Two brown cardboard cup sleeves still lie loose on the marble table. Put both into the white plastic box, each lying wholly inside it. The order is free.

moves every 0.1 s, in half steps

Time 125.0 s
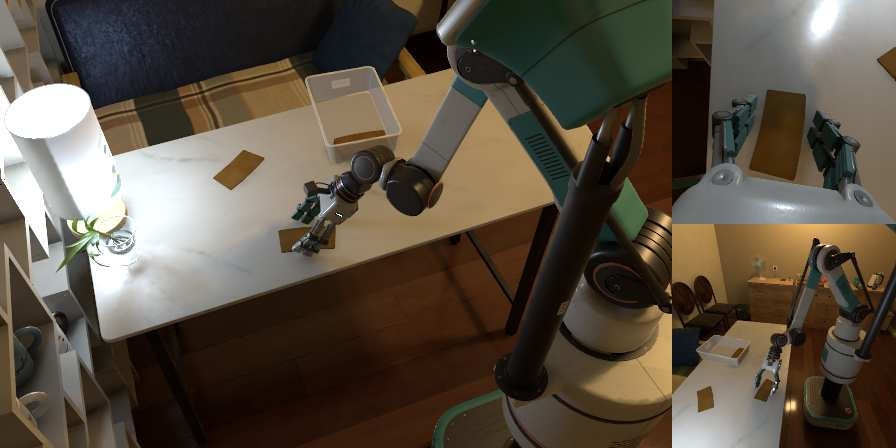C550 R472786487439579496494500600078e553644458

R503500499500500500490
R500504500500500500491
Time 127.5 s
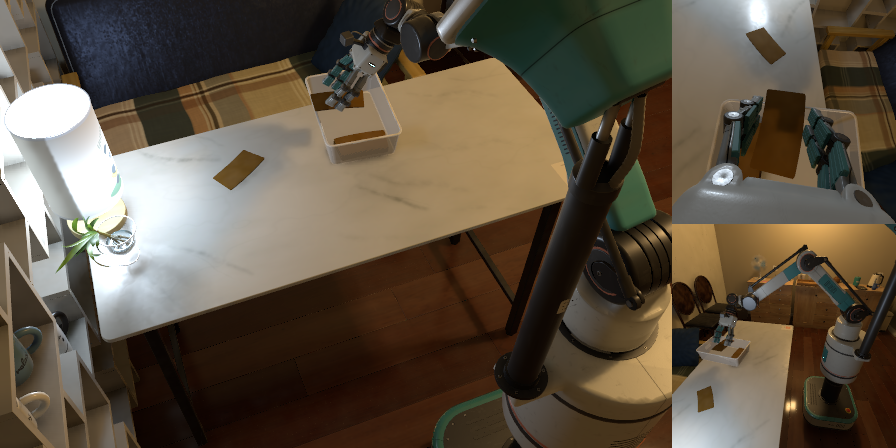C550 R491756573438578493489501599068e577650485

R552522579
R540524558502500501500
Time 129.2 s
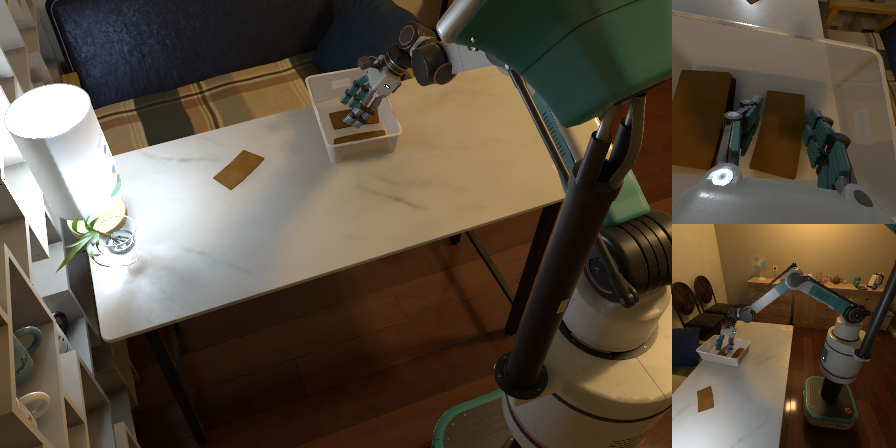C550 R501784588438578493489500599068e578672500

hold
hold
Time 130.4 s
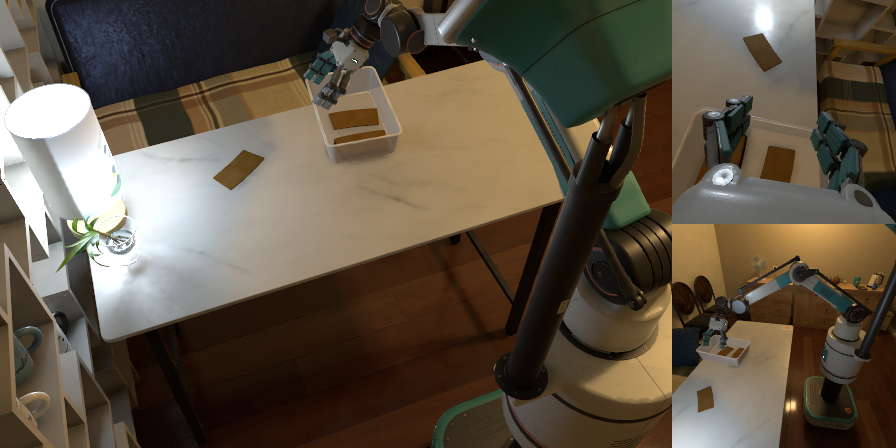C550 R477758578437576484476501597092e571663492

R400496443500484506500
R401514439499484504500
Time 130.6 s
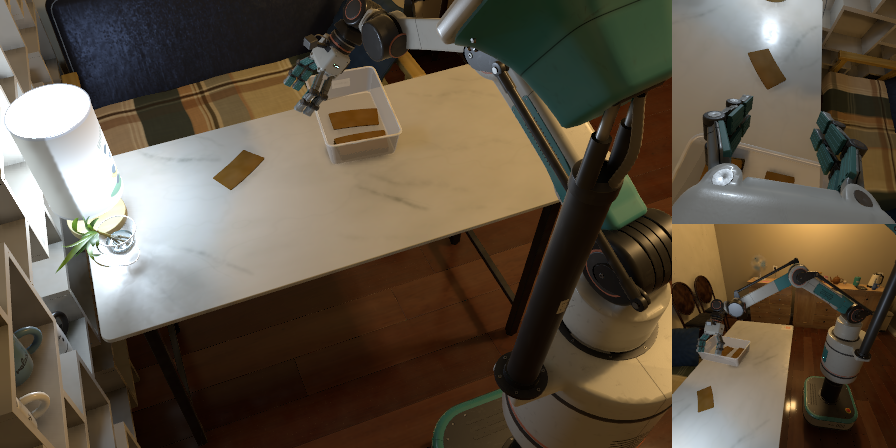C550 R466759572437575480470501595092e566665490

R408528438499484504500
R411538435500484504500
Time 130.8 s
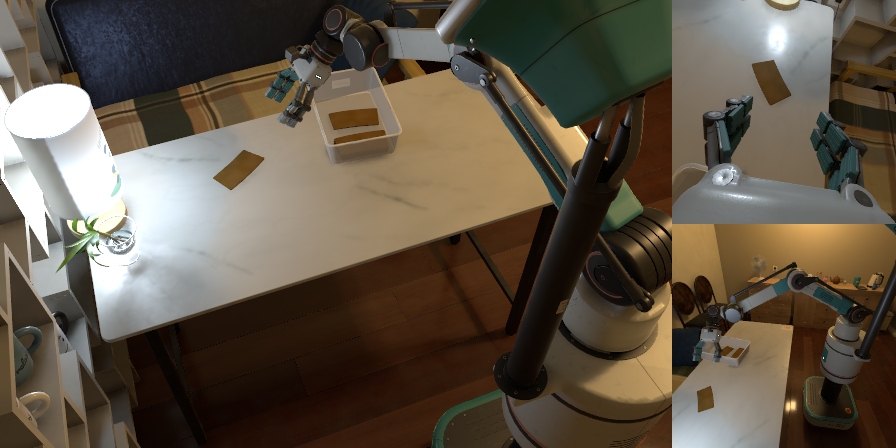C550 R455763565438574475464501593092e560670490

R417548437500484504500
R423554437499486502500
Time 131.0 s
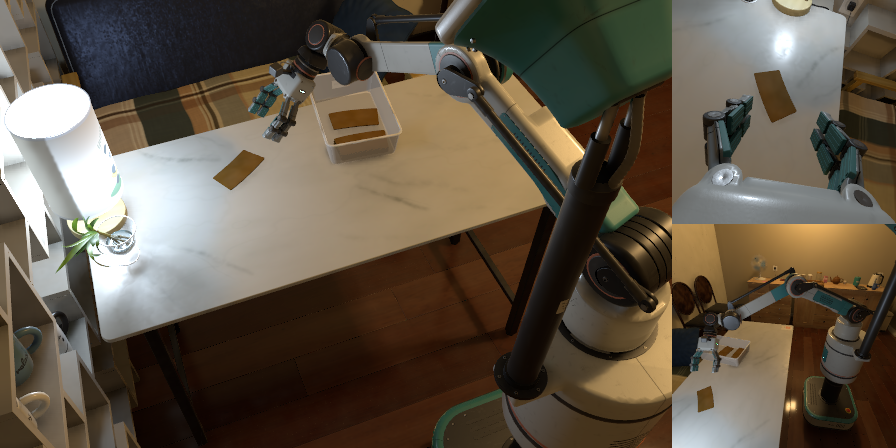C550 R445769558439574472458500591092e555675489

R429554439499488502500
R436548442499488502500
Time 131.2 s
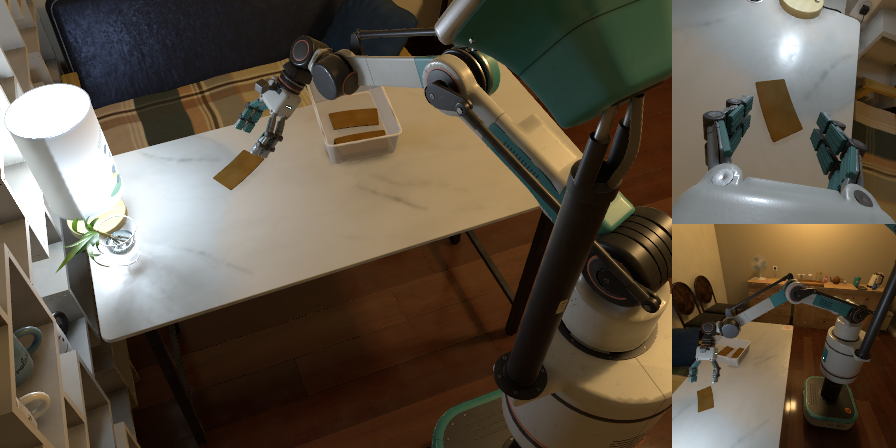C550 R439774553440574469455500589092e550682487

R452538452500490500500
R466526466500494500500
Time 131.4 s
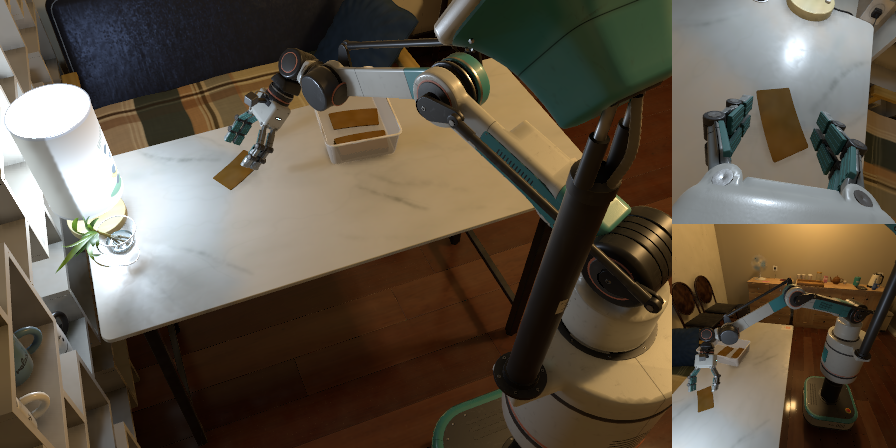C550 R432780546441574467451501587092e546687486

R481514478499496502500
R490506488
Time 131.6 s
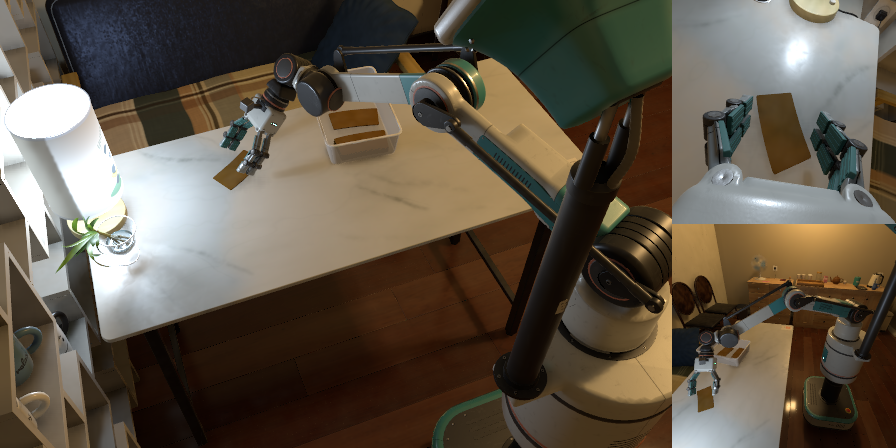C550 R430782544441573466450501587092e544689486

R498500495500498500500
R501498498
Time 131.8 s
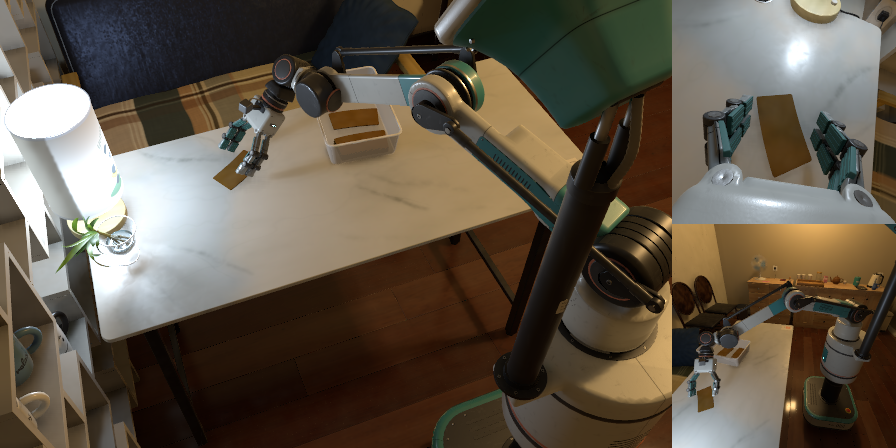C550 R430782544442573465449501586092e544690485

hold
R503496499
R501498498
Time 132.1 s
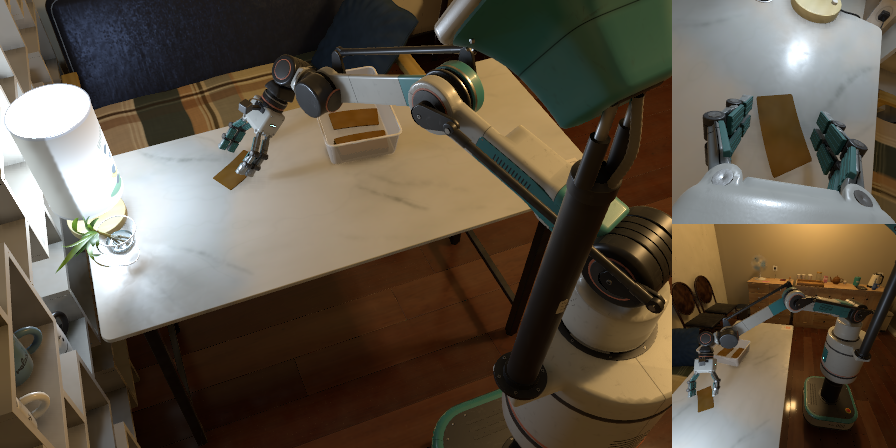C550 R430782544442573465449501586092e544691485

R495506496
R489516494
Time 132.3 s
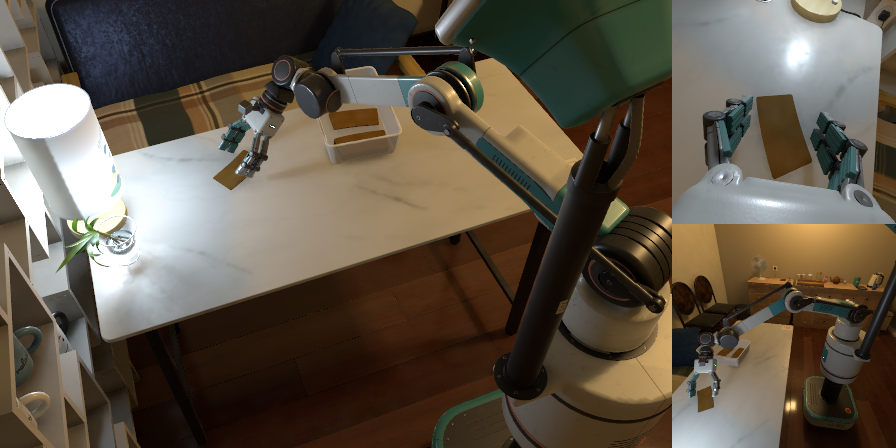C550 R429783544442573465449501586092e543692485

R491516495500498500500
R499512497
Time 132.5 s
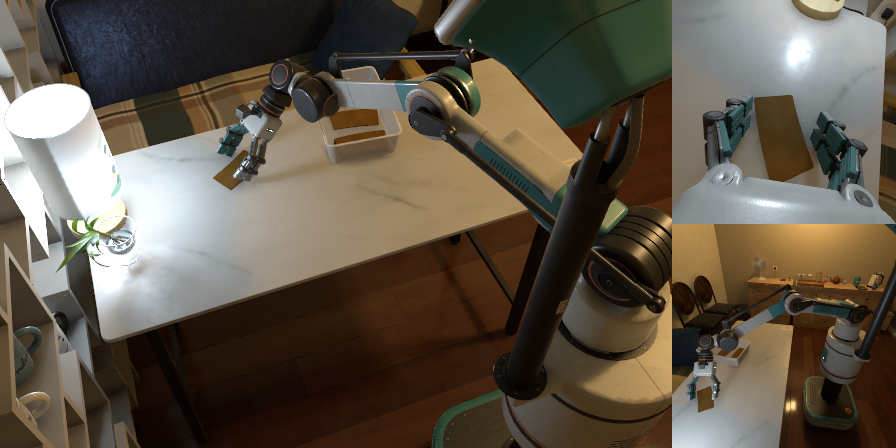C550 R428785543442573465449501586092e542695485

R505504498
R511498493
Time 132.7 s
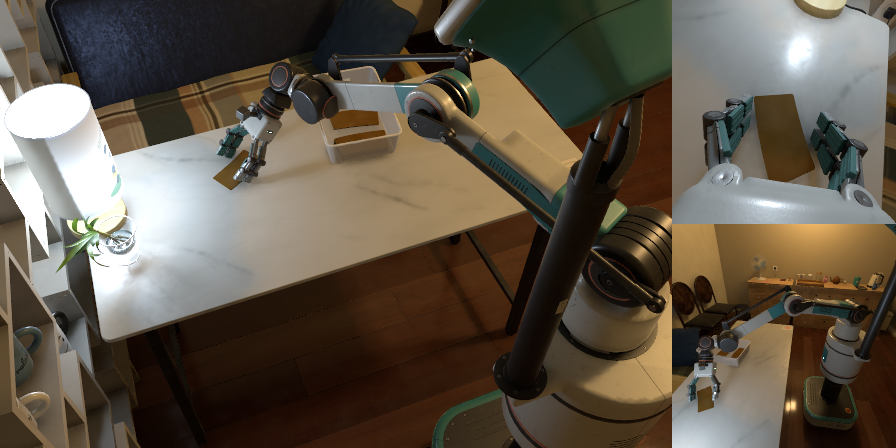C550 R428787543442573465449501586092e542695486

R518498487
R523498483
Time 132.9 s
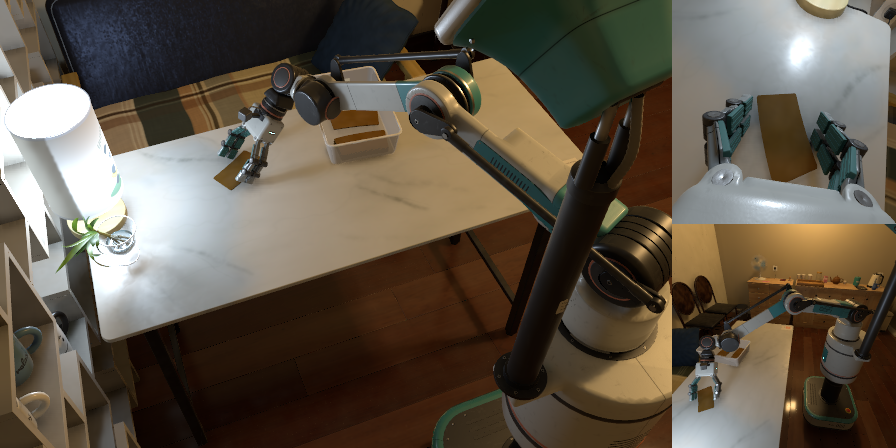C550 R429787542442573465449500586092e543692485

R530498482
R534498478
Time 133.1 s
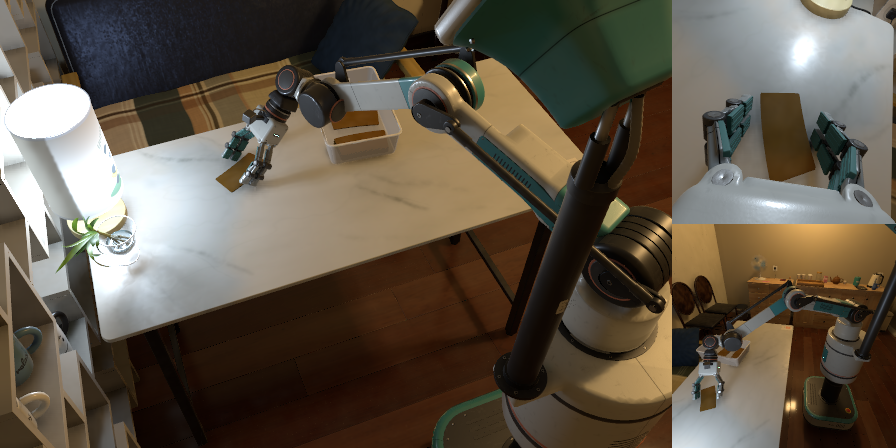C550 R431787540442573465449500586092e544688485

R531496480
R526496482
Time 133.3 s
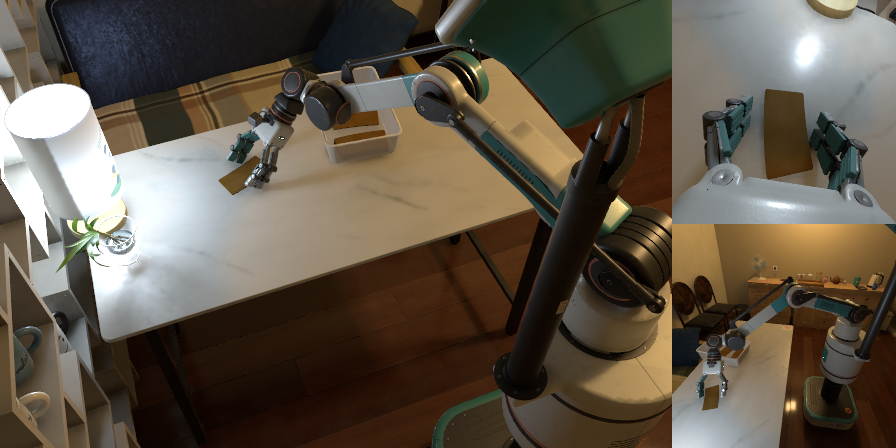C550 R435787538442573465449500586092e545684484

R520498486
R514496490
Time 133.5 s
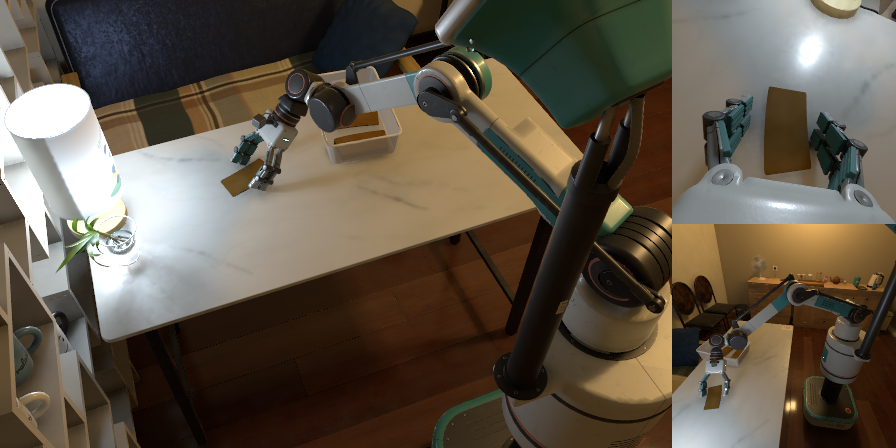C550 R438787536442573465449500586092e546682484

hold
hold
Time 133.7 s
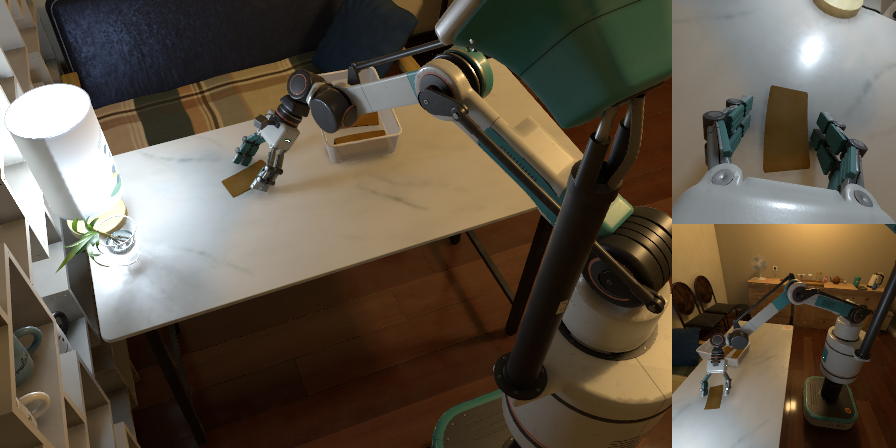C550 R438787536442573465449500586092e546681484

hold
R493496502500488500500
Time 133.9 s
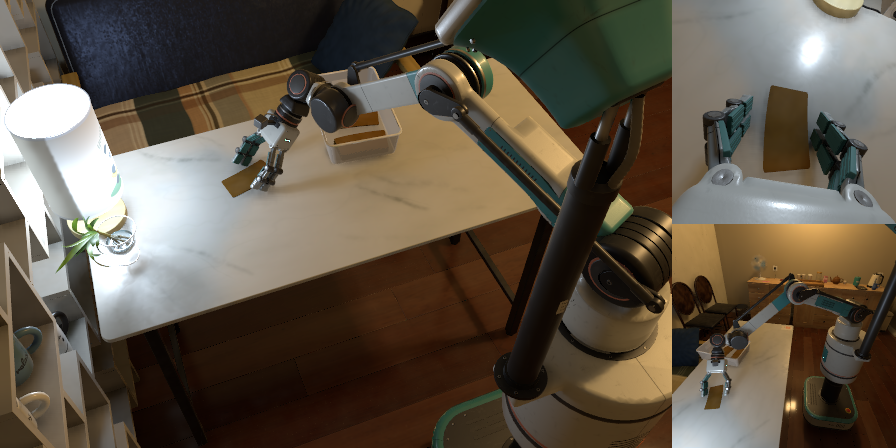C550 R438786536442573464448501585092e546681484

R484494503500478500500
R487494501500480500500
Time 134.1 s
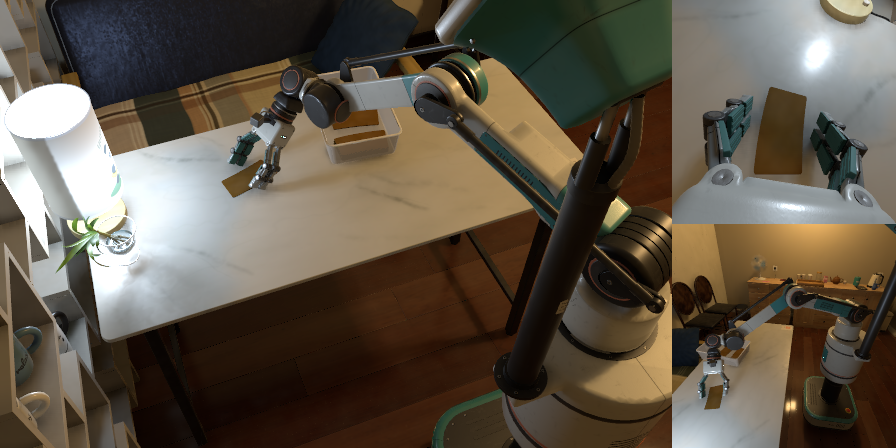C550 R436786536445573460442501581092e544686485

R496494500499488502500
hold
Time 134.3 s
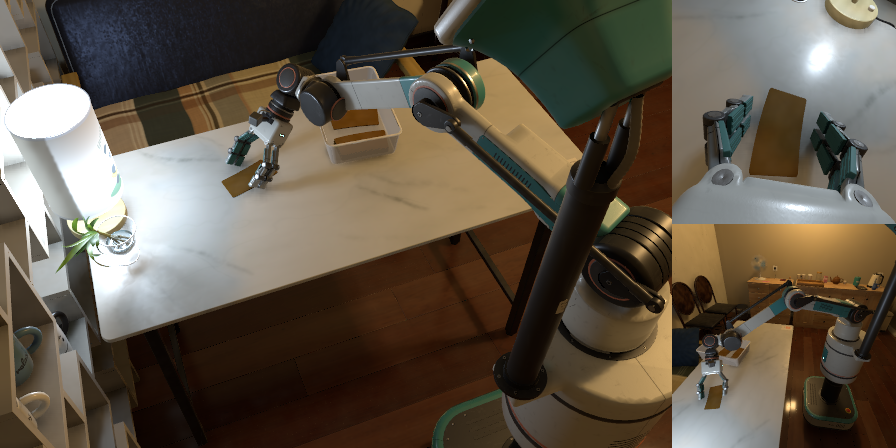C550 R435786536447573457437501578092e544689485

hold
R501496498500500500500
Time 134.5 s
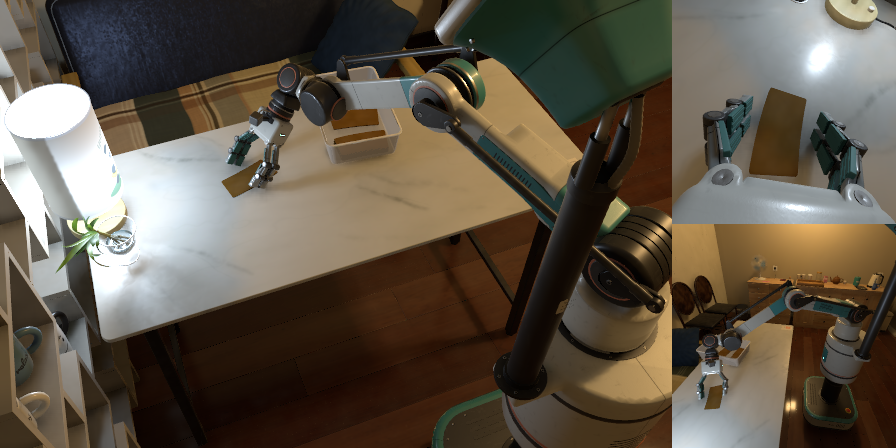C550 R436786536447573457437501578092e544689485

R501496498500500500473
hold
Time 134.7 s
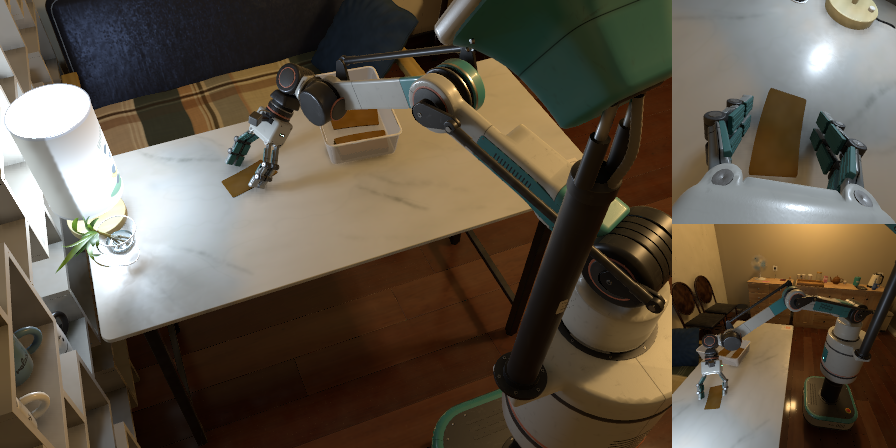C550 R435786536447573457437501578086e544689485

hold
R503498497
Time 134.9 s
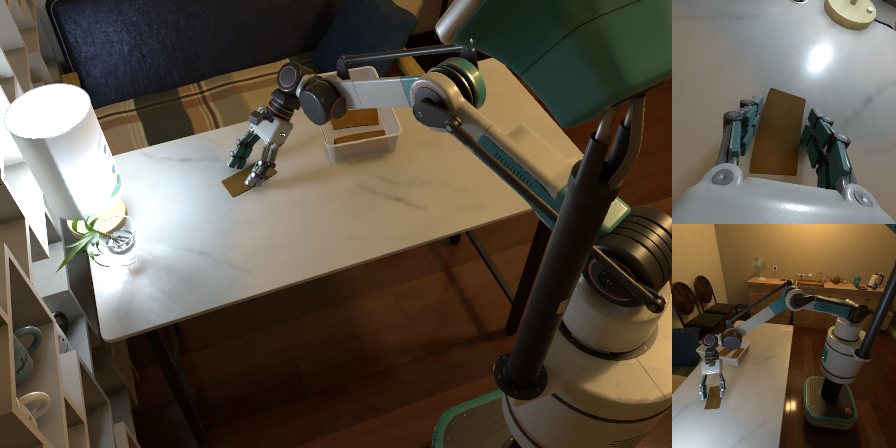C550 R436786537447573457437500578068e544689485

hold
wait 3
R509480505500502500500
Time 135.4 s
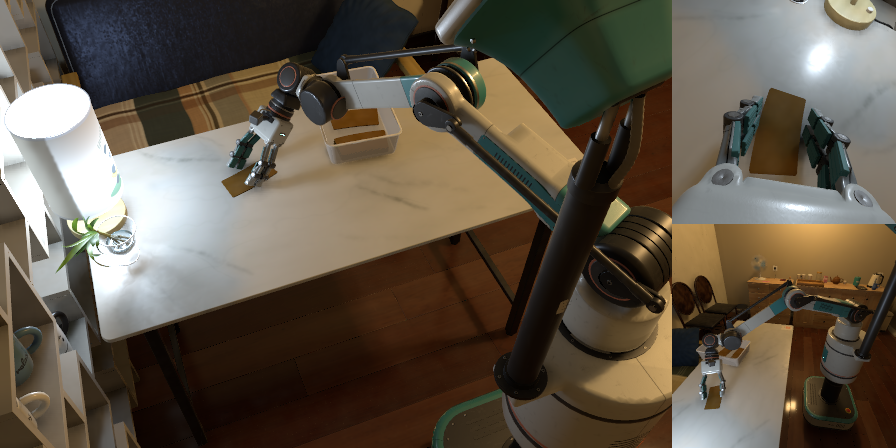C550 R436786537447573457437500578068e544689485

R518456515501504498500
R528426528501508498500
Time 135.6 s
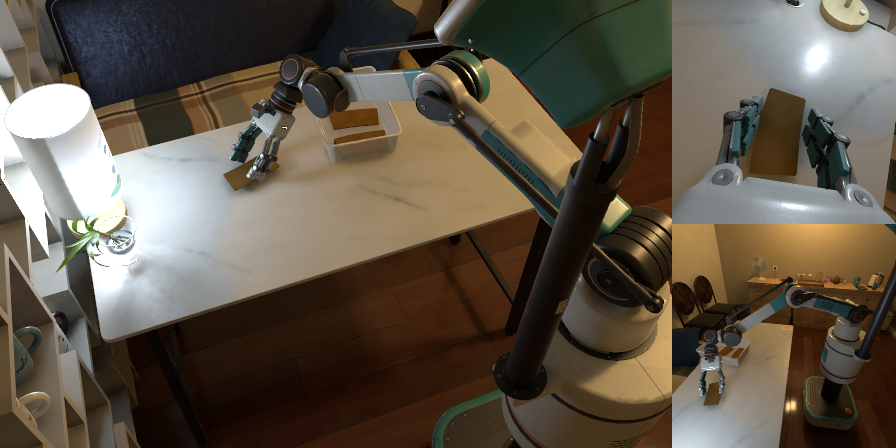C550 R438780539447574459439500579068e545685485

R535404537501510498500
R541396543501510498500
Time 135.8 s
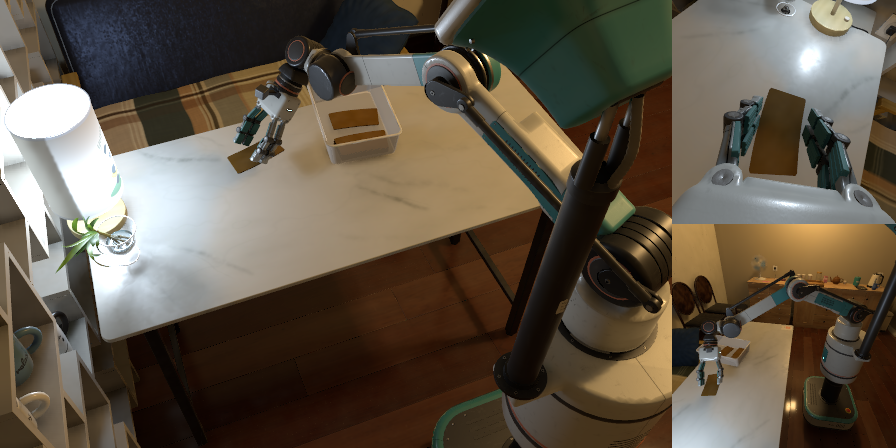C550 R442768544445574461442501582068e549678485

R544398547501512498500
R554410555501516498500
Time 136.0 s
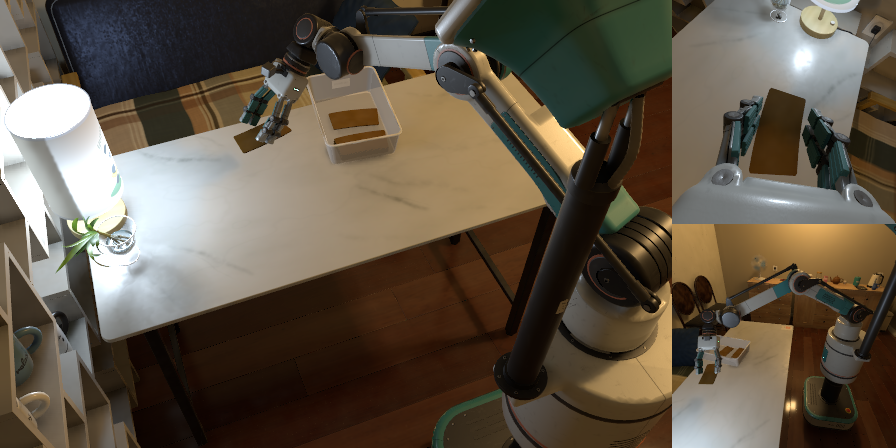C550 R447758549444575464447501585068e553670484

R566426563501518498500
R578450572502520501500
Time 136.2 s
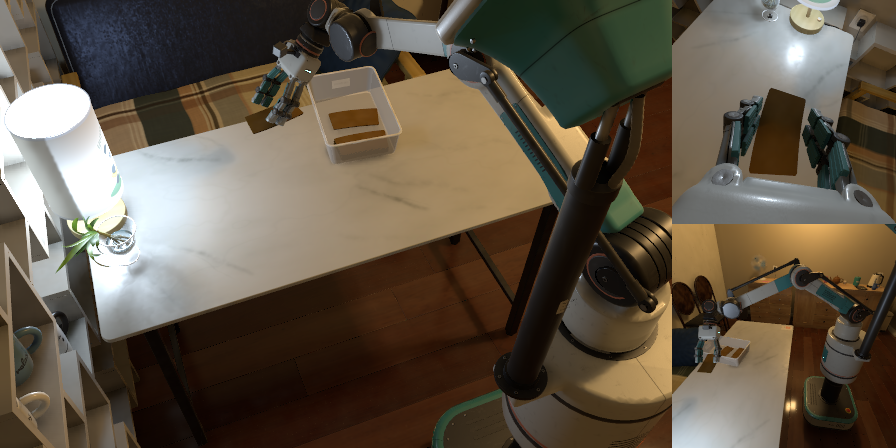C550 R455751557442575468453501588068e558665485

R587472575503524499500
R592486575501524498500
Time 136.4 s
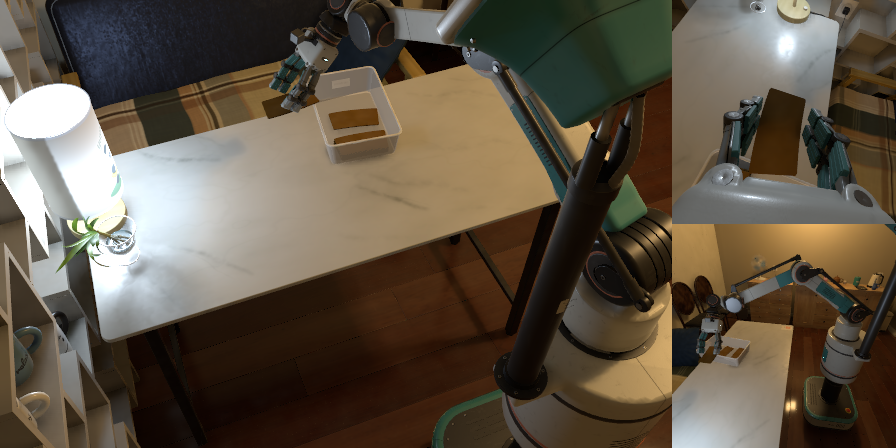C550 R462749563441576473459501591068e564661486

R595496572501524498500
R597504571501524498500
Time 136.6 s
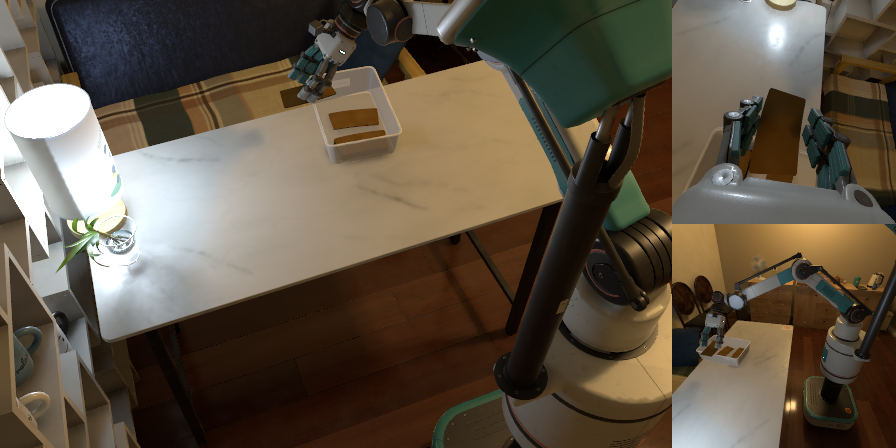C550 R475749574438576480470501595068e569659488

R598510564501524498500
R590526557501522498500
